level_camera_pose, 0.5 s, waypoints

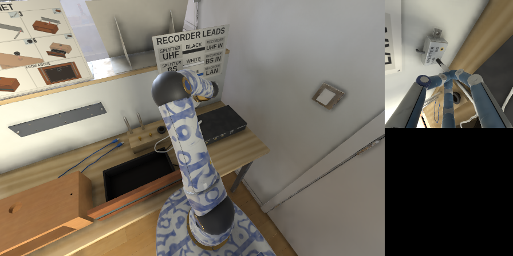R -49 559 684, -50 71 49, 26 67 -70, 0, tips 0 -3 144, 8 3 146, -8 3 146. Base. Camera 1524, 0 75 66, 100 0 0
R488640421450571549526567430000t500500500i500500500m500500500 B500500500

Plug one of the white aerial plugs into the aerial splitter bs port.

R487646426451570552518566427040t500525481i466481468m534482466
